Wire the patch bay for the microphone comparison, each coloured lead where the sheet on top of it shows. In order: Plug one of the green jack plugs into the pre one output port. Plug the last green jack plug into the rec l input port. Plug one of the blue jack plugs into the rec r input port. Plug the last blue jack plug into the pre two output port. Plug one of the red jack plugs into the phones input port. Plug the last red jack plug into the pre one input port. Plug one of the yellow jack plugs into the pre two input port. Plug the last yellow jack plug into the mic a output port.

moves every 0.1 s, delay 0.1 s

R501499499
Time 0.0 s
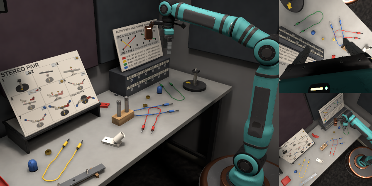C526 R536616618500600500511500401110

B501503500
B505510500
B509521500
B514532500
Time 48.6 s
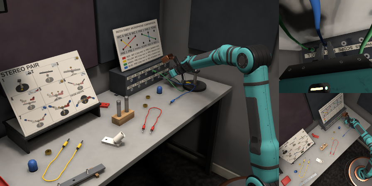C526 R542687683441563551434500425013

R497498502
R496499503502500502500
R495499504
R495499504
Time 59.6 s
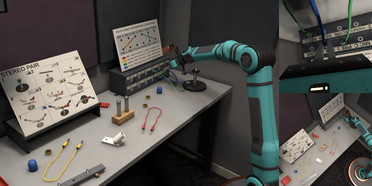C526 R542670683440561552434500425013

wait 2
R500499500
R498499502500500499500
R497499503
R496499504
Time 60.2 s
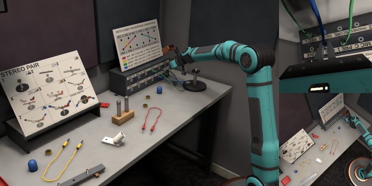C526 R541670684441561552434500425013

R496498504
R495498504
R495498504
R495498504
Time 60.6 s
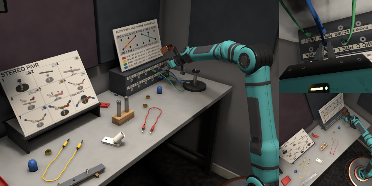C526 R539670685441562552434500425013

R495498504
R495498504
R495498504
R495498505
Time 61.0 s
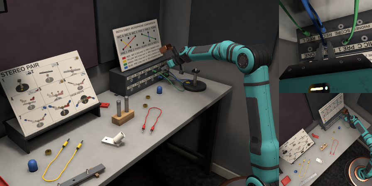C526 R538670687441562552434501425013

R494498506
R495498505
R494498505
R493498506
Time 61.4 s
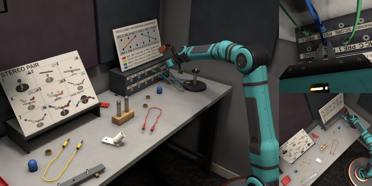C526 R536670688441562552434500425013

R492499507
R493499507
R493499506
R494499505
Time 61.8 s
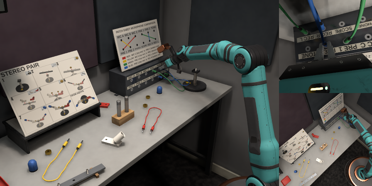C526 R534670690441562552434501425013

R495499505
R496499504
R498499502
R500499501
R501499499
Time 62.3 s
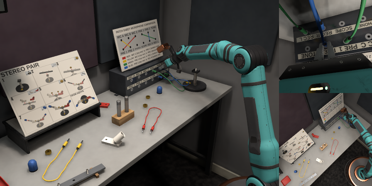C526 R534670690442563552434501425013

hold
R501499499
hold
hold
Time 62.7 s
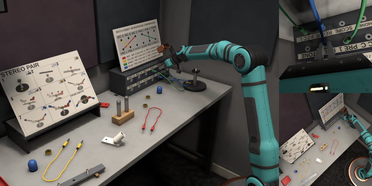C526 R534670690441562552434501425013

R502498498
hold
R503498497
hold
hold
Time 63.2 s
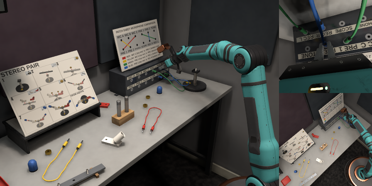C526 R534670690441561553434501425013

R501498498
R500498499499500500519
hold
hold
R501499500
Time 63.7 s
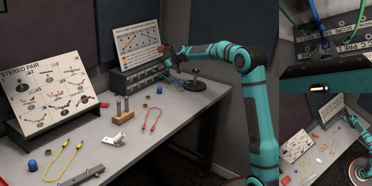C526 R534670690441562552434500425032

hold
R504495497501500500500
R508490493
R514481484501499500500
R517475474501497500500
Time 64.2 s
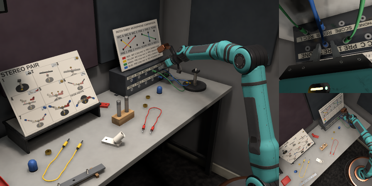C526 R535669689441562552434501425032

R508474458501489501500
R496480443501481501500
R483486430501473502500
R476490422501468502500
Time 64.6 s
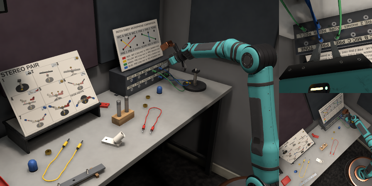C526 R537662675434561545444501417032

R473491417500465503500
R472493415500464502500
R473494414499463502500
R474495414499463502500
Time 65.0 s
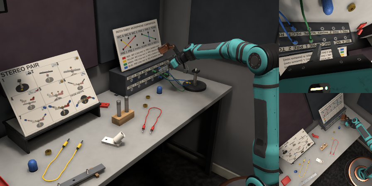C526 R529660648421559518479502402032

R475496413499463502500
R476497413499463501500
R476499413499463500500
R477502415498463500500
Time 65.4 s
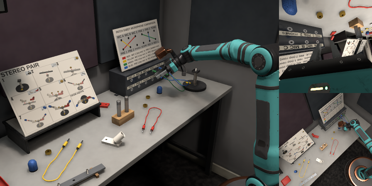C526 R521659620420558485520502402032

R479505416498464500500
R480509418498465500500
R482514421499466500500
R483518424499467500500
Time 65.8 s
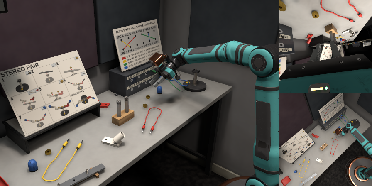C526 R514661592432558455556501417032

R484523427499468500500
R484527430499469500500
R485530433499470500500
R486531437499472499500
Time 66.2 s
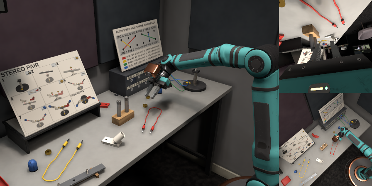C526 R509669569453558434582501442032

R488532445499477499500
R490532455499483499500
R493527468499489500500
R496520480
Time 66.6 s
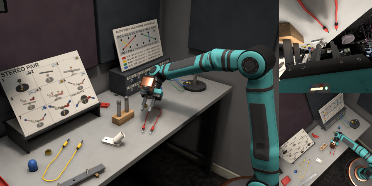C526 R505680551471558424593500464032

hold
R500504495
hold
hold
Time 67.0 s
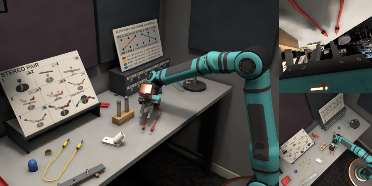C526 R504684548473557423594500467032

hold
hold
R501502499501500500503
R500506497501499500500
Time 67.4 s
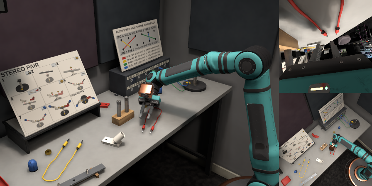C526 R504684548473557423594500467035

R500512494501498500500
R500518492501498500500
R500520492
R499519492501499500500
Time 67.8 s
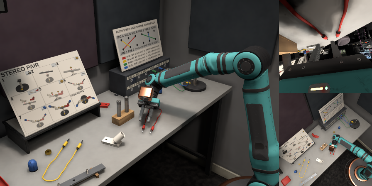C526 R504690546475558423595500469035

R499515493
R499511495
R500506497
hold
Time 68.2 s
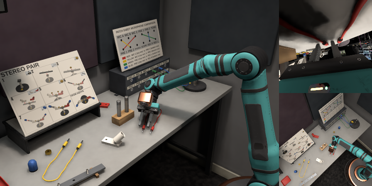C526 R503694544475559423595500470035

hold
R501499499500500500465
hold
hold
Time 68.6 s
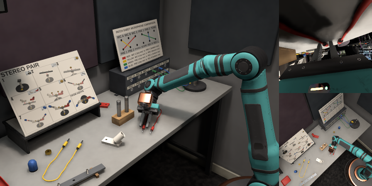C526 R503695544475559423595500470013

hold
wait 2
R501493499
R502485499
R502471499
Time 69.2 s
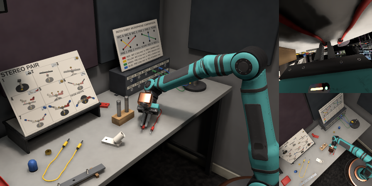C526 R503693544475559423595500470013

R503457500
R508442503
R514431507499501500500
R516423511498506501500
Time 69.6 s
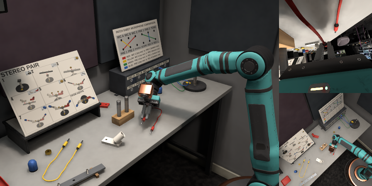C526 R505677545475559423595500469013

R514420514498512501500
R504418514498519501500
R494418513499524501500
R485417510499527501500
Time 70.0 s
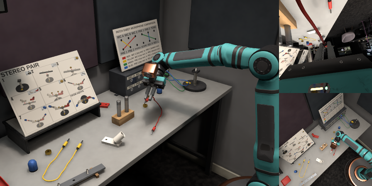C526 R507651550462557428588499453013

R480417508499527502500
R478417505499528502500
R477417502500528501500
R476418496500528501500
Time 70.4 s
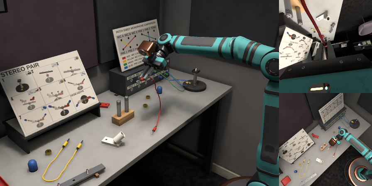C526 R500624552441557442570499428013

R475420488500527501500
R476422480500526502500
R477424474501526502500
R482426467501524501500
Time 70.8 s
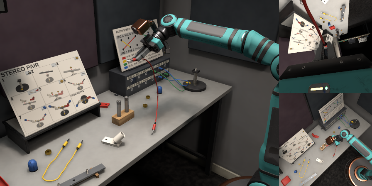C526 R492598547427557462545499411013

R486430463501523501500
R492436464500518501500
R496445469500512502500
R500459478
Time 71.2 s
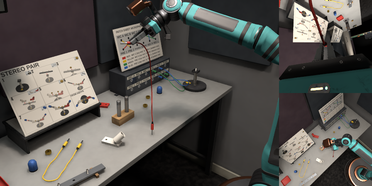C526 R488577536420557480525500403013

R501472486500503501500
R502484492
hold
hold
